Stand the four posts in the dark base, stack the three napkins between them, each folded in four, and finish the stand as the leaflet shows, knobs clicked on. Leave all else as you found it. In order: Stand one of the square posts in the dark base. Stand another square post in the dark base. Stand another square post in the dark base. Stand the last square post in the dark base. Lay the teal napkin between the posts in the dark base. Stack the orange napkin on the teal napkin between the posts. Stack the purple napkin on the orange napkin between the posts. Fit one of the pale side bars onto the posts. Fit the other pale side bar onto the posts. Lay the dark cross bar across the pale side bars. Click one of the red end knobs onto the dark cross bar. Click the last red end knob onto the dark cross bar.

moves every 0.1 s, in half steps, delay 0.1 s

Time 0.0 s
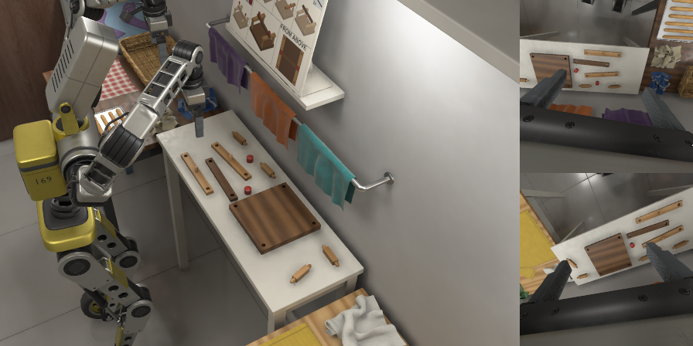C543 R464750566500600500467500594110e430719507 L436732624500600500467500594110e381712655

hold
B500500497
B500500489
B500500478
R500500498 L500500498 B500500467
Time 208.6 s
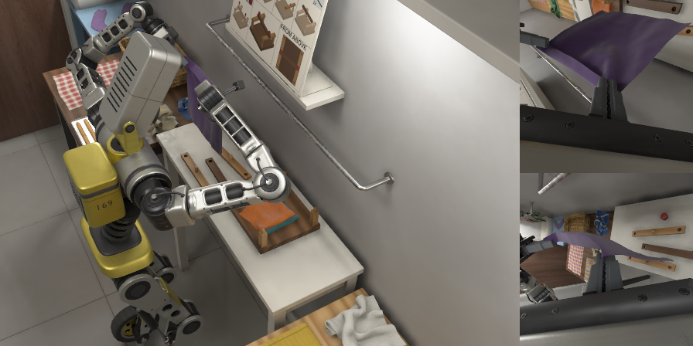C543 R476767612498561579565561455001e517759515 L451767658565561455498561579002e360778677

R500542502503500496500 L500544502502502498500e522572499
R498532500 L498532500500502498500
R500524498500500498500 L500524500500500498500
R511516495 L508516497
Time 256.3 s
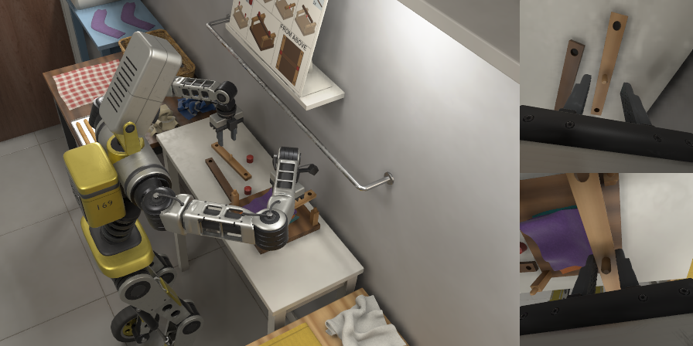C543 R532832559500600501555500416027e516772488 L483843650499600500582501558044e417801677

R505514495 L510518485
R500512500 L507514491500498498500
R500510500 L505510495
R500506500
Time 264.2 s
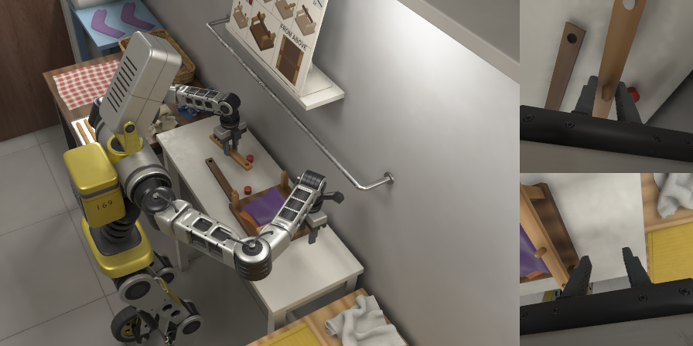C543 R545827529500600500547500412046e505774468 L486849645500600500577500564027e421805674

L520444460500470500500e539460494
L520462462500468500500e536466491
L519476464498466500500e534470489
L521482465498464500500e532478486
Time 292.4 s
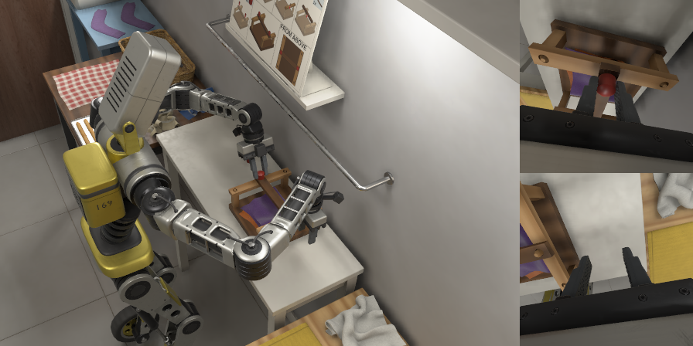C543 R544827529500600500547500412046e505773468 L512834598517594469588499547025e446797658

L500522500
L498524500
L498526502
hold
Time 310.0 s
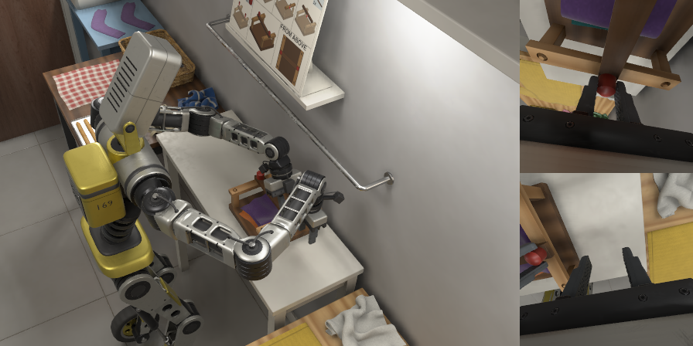C543 R545827529500600500547500412046e505773468 L535834556522589460588500547025e464794620

hold
L500504502500500502523
Le502494500
hold
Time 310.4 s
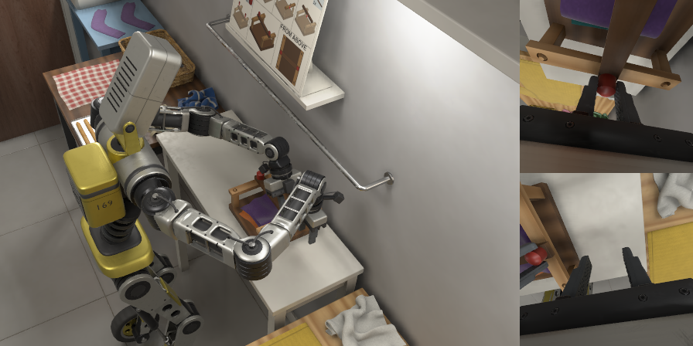C543 R545827529500600500547500412046e505773468 L535834556522589460588500548033e464794620

hold
hold
hold
R500500498 L500494500
R499498496 L500488500
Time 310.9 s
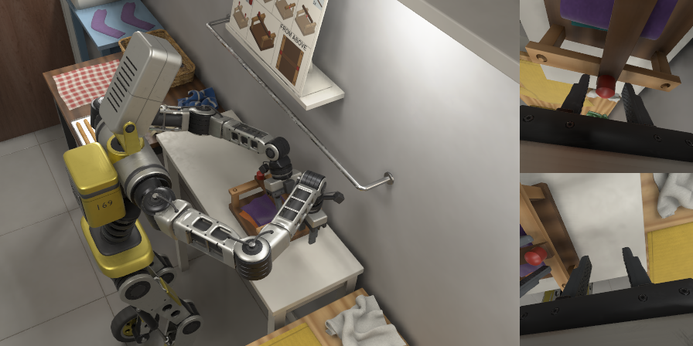C543 R545827529500600500547500412046e505773468 L535835556521589460588500548048e464793620

R497496493 L497482504
R497496492 L495476507
R495496489 L494472513500500498500
R495494489 L491470517
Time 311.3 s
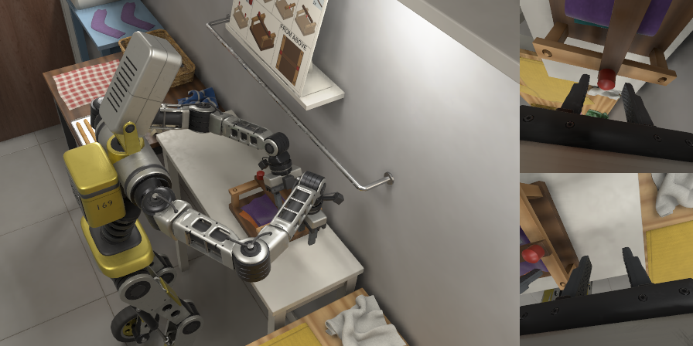C543 R544826527500600500547500411046e504773467 L534830558522589460588500548048e465792621

R495494489 L484468524
R496494487 L477466533
R496494487 L467464548
R495494489 L457466560
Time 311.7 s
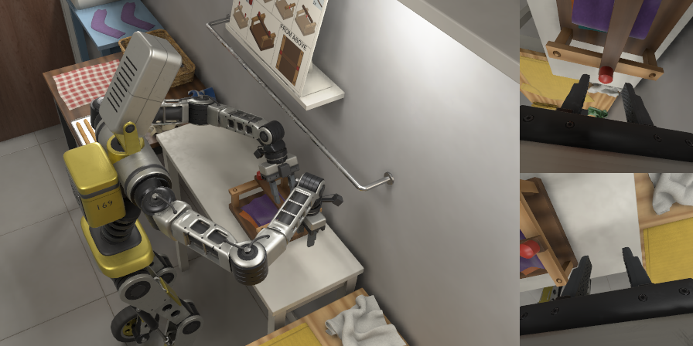C543 R543825525500600500547500412046e503774465 L530823564522589460588499548048e463790628

R495494489 L452472568e471494577
R495494489 L450478569
R495496489 L450488566
R496496487 L451498562
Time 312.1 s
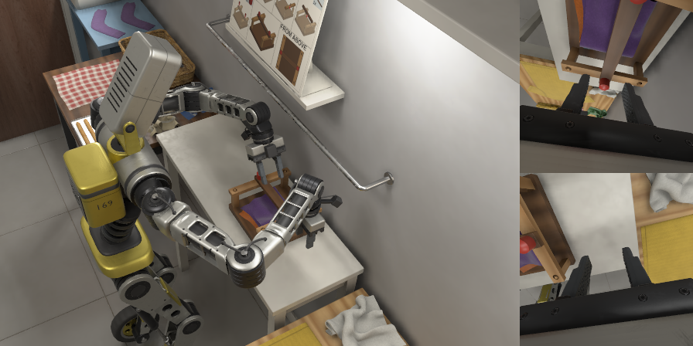C543 R542823522500600500547500411046e501774463 L520817578523589460588499548048e457789645

R498494488 L453502562
R497494490 L453502562
R495494489 L453500562
R496494487 L451500560
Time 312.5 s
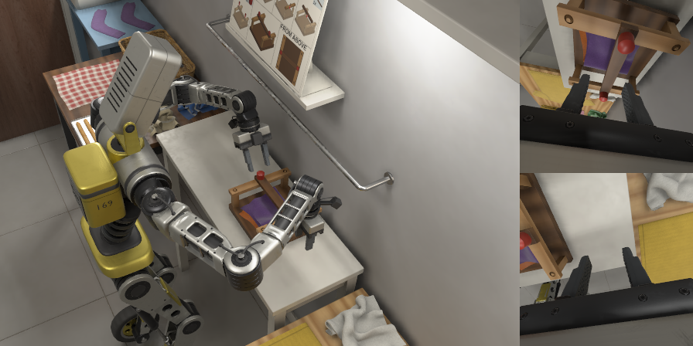C543 R541822520500600501547500412046e500774461 L509817592523589460588499548048e448792658

R496496487 L449502559
R496496487 L451502562
R495494489 L451502562
R495494489 L449502561
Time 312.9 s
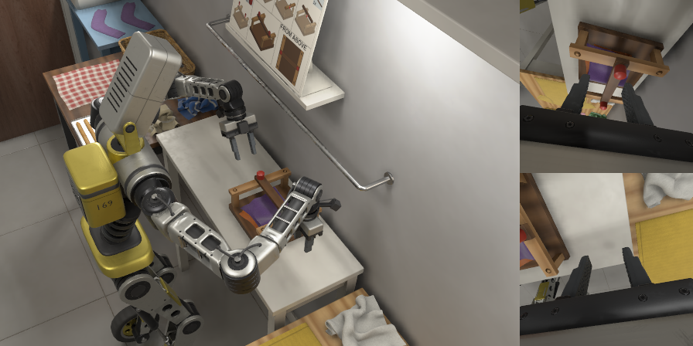C543 R540821517500600500547500411046e498775460 L499817606523589460588499548048e435794669

R495494489 L449504561e432496539
R496494487 L449504561
R495494489 L452502556
R497496492 L456502550
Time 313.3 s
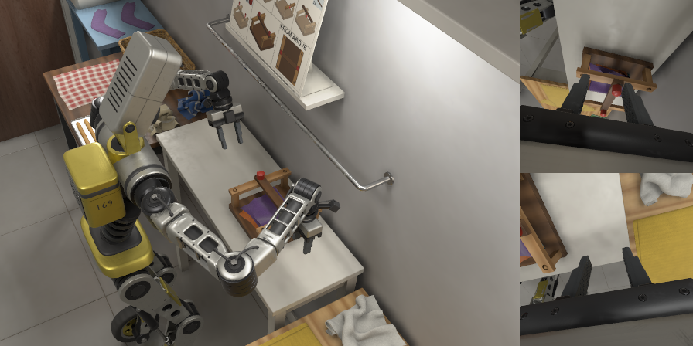C543 R539820515500600500547500412046e496775458 L487818619522589460588499548048e420794677

R499498492 L466504540
R499498494 L476504527
L488502514
hold
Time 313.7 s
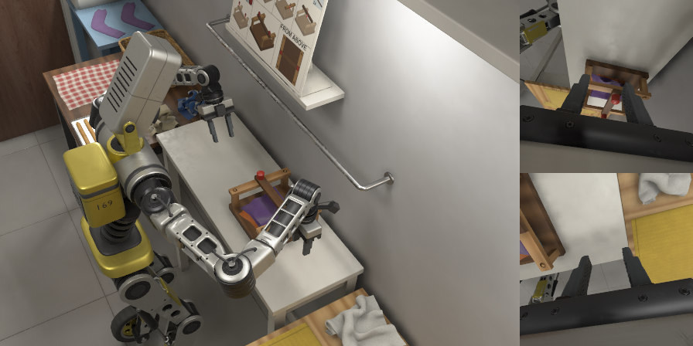C543 R539819513500600501547500412046e495775457 L481818627522589460588499548048e409794681

L500500500
hold
hold
hold
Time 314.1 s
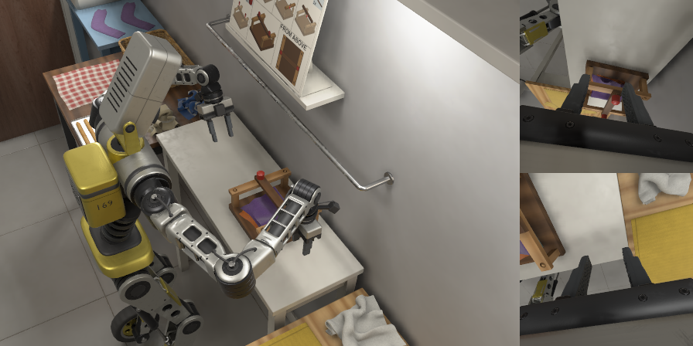C543 R539819513500600500547500412046e495775457 L481818627522589460588500548048e409794681

hold
hold
hold
hold
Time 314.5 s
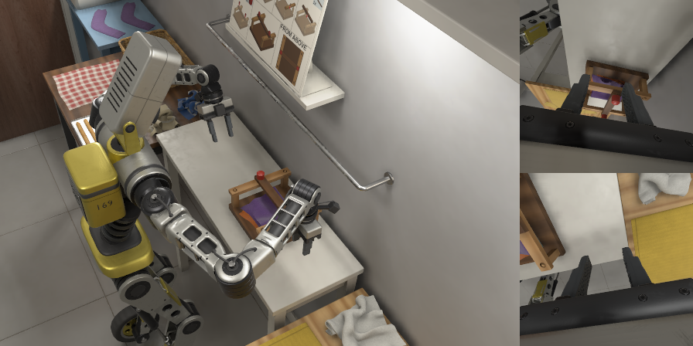C543 R539819513500600500547500412046e495775457 L481818627522589460588500548048e409794681

done
